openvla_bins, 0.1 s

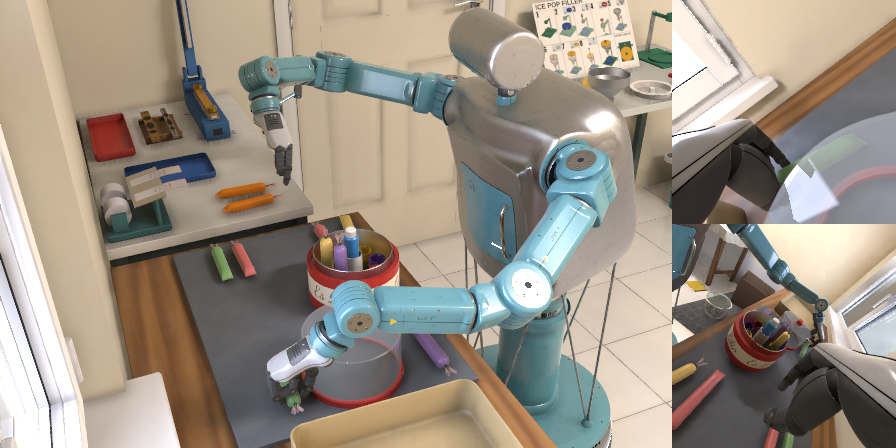R -115 -108 1603, 4 86 51, 28 48 -83, 16, tips 15 25 124, 16 69 126, 6 44 74. L -75 291 1249, -1 77 64, 95 -19 24, 11, tips 15 -28 124, 15 -64 125, 7 -44 71. Base. Camera 928, -4 -86 -51

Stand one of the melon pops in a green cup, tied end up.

128 128 128 128 128 128 43 128 128 128 128 128 128 128 128 128 127 115 121 128 129 129 0 128 128 128 128 128 128 128 128 128 128 128 128
